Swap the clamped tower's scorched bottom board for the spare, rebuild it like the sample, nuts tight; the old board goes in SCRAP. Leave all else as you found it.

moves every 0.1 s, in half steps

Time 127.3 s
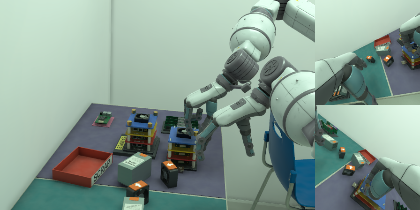C521 R539637554495600500400495496002t522543653i524574655m509555582e618544652 L554630499500600500599500515119t522514652i530370654m506370654e600586391

R497490574500506500500
R495496593500510500500t500502499m500500502
R494500605500512500500
R495504609500512500500
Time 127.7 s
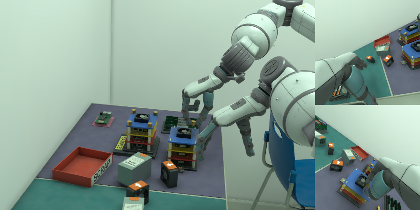C521 R538636572495600500400495503002t522542653i524575654m509555584e632552664 L554630500500600500599500515119t522514652i530370654m506370654e600586391

R495510607500512500500
R495518601502512499500t501504499i501496499
R494534582502508499500m500500499
R497550560502504501500t501505499i501495499m500500498
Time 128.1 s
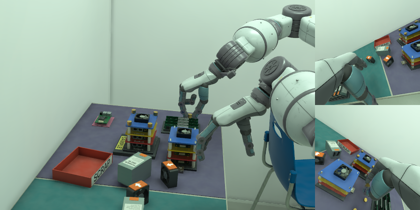C521 R537640594495600500401495510002t522543653i524575654m509555584e646566673 L554630500500600500599500515119t522514652i530370654m506370654e600586391

R498566535i501494499m500500497
R500580515t500506499m500500497
R499582502m500501497e479504494
R501576498
